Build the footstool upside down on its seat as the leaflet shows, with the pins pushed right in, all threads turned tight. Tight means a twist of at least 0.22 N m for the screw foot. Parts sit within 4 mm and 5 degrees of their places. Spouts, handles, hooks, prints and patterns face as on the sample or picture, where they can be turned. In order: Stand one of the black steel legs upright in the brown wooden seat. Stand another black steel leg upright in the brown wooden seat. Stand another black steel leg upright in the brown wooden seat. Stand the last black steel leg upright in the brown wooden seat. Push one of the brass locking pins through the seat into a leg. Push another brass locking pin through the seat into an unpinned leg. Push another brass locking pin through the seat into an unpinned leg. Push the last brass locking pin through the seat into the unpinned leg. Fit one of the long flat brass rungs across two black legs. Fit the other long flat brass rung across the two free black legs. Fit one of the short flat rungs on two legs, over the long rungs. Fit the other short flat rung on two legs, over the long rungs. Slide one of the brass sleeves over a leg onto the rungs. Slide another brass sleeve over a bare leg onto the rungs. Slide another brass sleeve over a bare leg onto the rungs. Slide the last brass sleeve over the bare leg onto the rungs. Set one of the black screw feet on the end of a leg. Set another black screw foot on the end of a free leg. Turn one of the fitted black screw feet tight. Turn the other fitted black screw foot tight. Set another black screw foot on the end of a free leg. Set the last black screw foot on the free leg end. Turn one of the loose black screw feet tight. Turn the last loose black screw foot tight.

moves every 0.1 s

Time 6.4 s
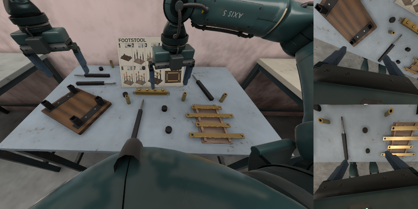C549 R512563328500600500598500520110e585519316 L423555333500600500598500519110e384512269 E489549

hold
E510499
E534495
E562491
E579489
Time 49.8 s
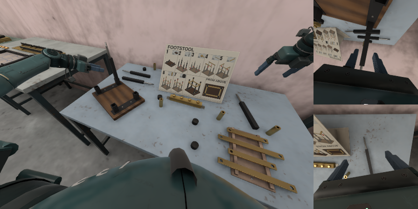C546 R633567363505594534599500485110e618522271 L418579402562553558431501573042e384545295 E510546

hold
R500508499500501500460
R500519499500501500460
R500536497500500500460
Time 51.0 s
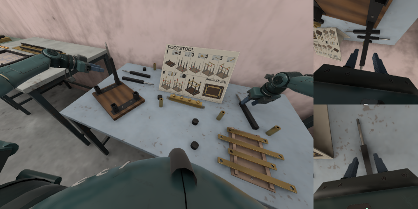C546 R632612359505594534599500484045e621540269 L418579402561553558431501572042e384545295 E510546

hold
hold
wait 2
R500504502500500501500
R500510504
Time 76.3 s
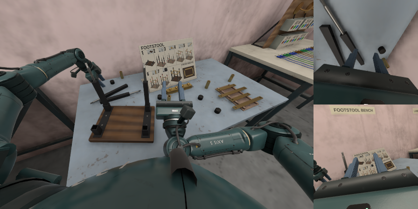C546 R514556332501467594600500498044e587575288 L413604400519593530473475593046e398547308 E510546

L527514494495471478500
L525513494495475481500
L519510495496482486500
L512507496498489491500
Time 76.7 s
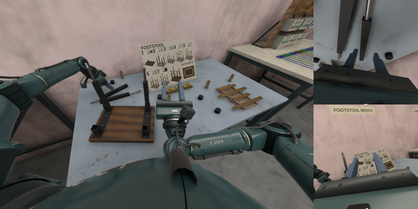C546 R514556332502467594600500498044e587575288 L424610397534588534433497574046e395552304 E510546

L505503498499495495500
L502501499
L501500500500500500500
hold
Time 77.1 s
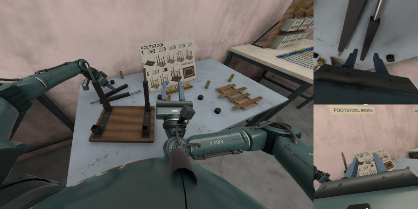C546 R514556332502467594600500498044e587575288 L426611397536586535430500571046e394552304 E510546

hold
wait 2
L502505502
L504511504
L507518506
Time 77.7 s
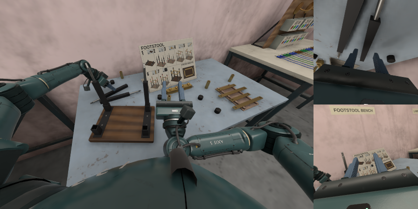C546 R514556332502467594600500498044e587575288 L427613398536586535430500571046e395553305 E510546

L508521507e513506509
L508518507
L505511505
L502505502
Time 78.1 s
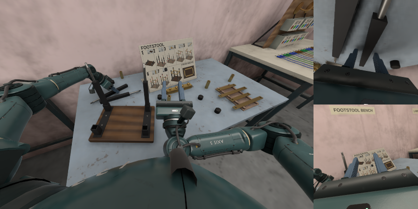C546 R514556332502467594600500498044e587575288 L430620400536587535430500571046e400556308 E510546

hold
hold
L500500500500499500460
L500500500500499500460
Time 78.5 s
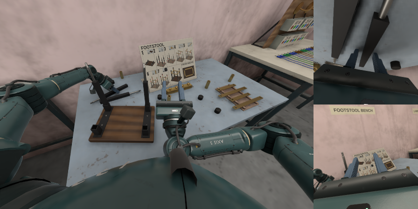C546 R514556332502467594600500498044e587575288 L430620400536586535429500571042e400556308 E510546

L500500500500500500460
L499500500500500500467
hold
hold
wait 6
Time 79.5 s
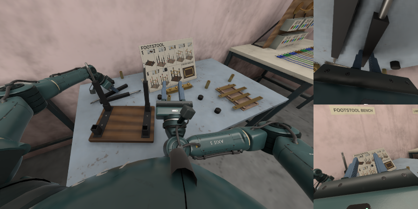C546 R514556332502467594600500498044e587575288 L430620400536586536429500571019e400556308 E510546

R505499501497500500500 L500493500
R511497503493500500500 L500484500
R521494505486501500500 L500469501
R530491507479502500500 L500459500
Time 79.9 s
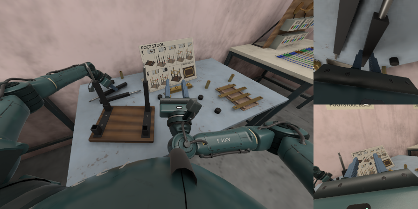C546 R518555333502477597600500498044e591574286 L429614400535587535429500571019e399553307 E510546

R539489508474502500500 L500453500
R543488507471502500500 L500452500
R545488507470501500500 L501450501
R545489506469501499500 L500449500e498478501
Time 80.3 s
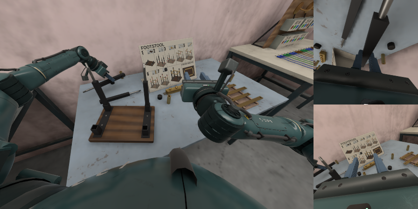C546 R533550335504510599600499496044e603566282 L429597400535587536429500571019e396546306 E510546

R547488505469501499500e516481492 L500447500e501476502
R551487505468501500500e524468487 L500443500e503476503
R555487505469501500500 L500441501e506477503
R558483504474502500500e525464481 L500441501e509476506
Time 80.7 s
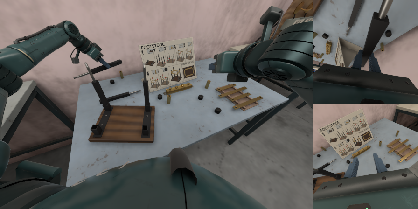C546 R557544338506556583600496495044e614553276 L429572400535586536429500571019e397536307 E510546

R557488504478501499500e523469478 L499451500e509479505
R558489507484501498500e522473474 L500465500e508484504
R558491508490501497500 L500479500e505490502
R555494508497501497500 L501491500
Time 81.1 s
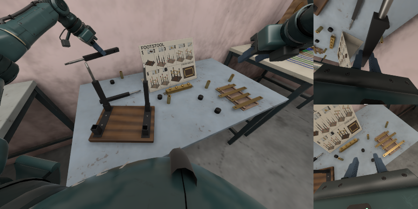C546 R577539340508573568600493495044e623543267 L429557400535587536429500571019e400529309 E510546

R547495508502501497500
R534498506503501497500 L500499500
R520498504503501498500
R508500502
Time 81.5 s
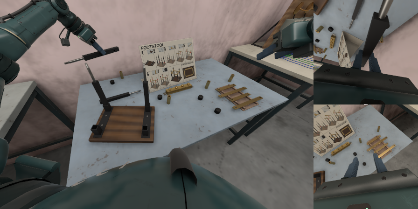C546 R595537343512572569599489494044e627544260 L429556400535587536429500571019e400529309 E510546

R502500500501500500500
R500500500
hold
hold
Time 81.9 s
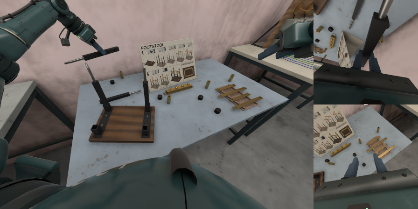C546 R596538343512571569599489494044e627544259 L429556400535587536429500571019e400529309 E510546

B500499505
B499497513
B499494522
B498492530
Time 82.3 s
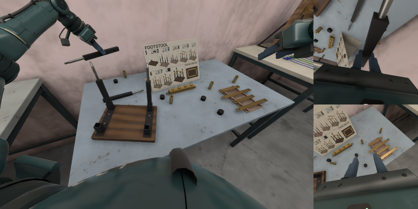C546 R596537343512571569599489494044e627544258 L429556400535587536429500571019e401529310 E510546

B498490538
B497489546
B497487553
B497485559
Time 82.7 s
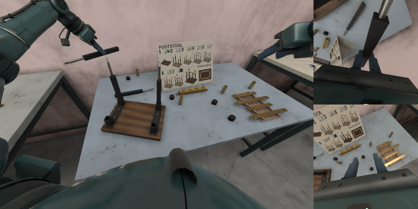C546 R596538343512571569599489494044e627544256 L429556400535587536429500571019e402529311 E510546

B497483565
B497482571
B497481576
B497480580
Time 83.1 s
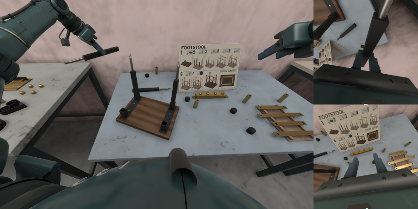C546 R596538343512571569599489494044e627544256 L429556400535587536429500571019e402529312 E510546

B496479583
B496479585
B496478586
B496478587
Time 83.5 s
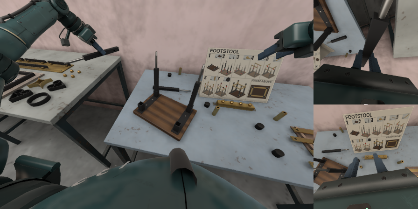C546 R596538343512571569599489494044e627544255 L429556400535587536429500571019e402529312 E510546

B496478587
B496478586
B497479584
B497479582
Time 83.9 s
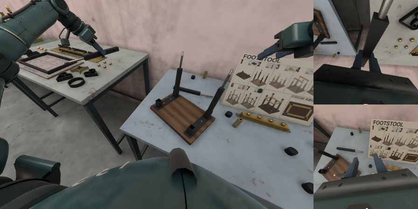C546 R596538343512571569599489494044e627544256 L429556400535587536429500571019e402529312 E510546

B497480578
B496481574
B496483569
B497485563
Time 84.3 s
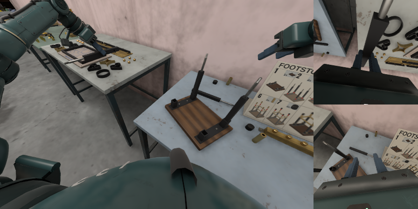C546 R596538343512571569599489494044e627544256 L429556400535587536429500571019e402529312 E510546

B498486557
B498487550
B497489543
B498491535
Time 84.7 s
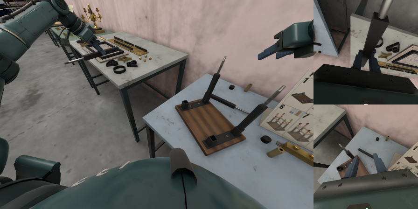C546 R596538343512571569599489494044e627544258 L429556400535587536429500571019e401529311 E510546

B498494527
B499496518
B499498510
hold
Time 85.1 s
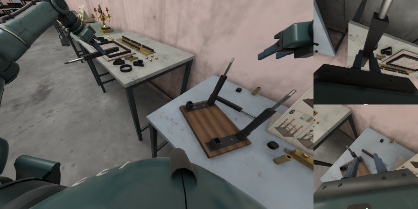C546 R596538343512571569599489494044e627544259 L429556400535587536429500571019e400529309 E510546

hold
hold
hold
L504500498501503501500
L510500496503508502500
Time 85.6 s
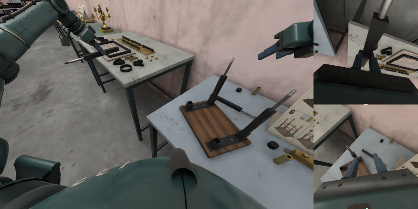C546 R596538343512571569599489494044e627544259 L429556400535587536429500571019e400529309 E510546

L520502492506515503500
L528503488509522504500
L537504485513529506500
L542504483515533506500
